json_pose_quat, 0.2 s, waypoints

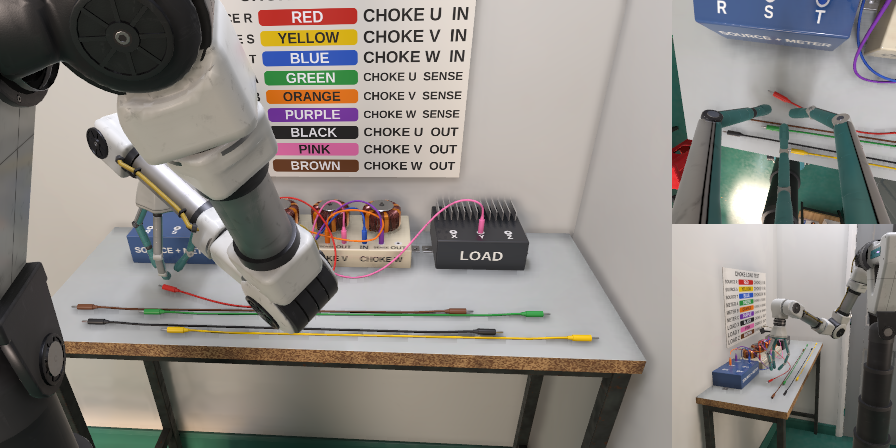R 458 -70 70, 8 12 -99, -56 -81 -14, 27, tips 0 -29 200, 13 8 199, -14 8 200. Base. Camera -383 -293 616, 86 -10 -50, -14 -99 -3
{"arm": {"position": [0.458, -0.070, 0.070], "rotation": [0.068, -0.952, 0.298, -0.021], "gripper": 0.027, "thumb": [0.000, -0.029, 0.200], "index": [0.013, 0.008, 0.199], "middle": [-0.014, 0.008, 0.200]}, "base": [0.000, 0.000, 0.000]}

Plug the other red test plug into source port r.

{"arm": {"position": [0.468, -0.067, 0.054], "rotation": [0.052, -0.957, 0.286, -0.016], "index": [0.013, 0.008, 0.200]}}
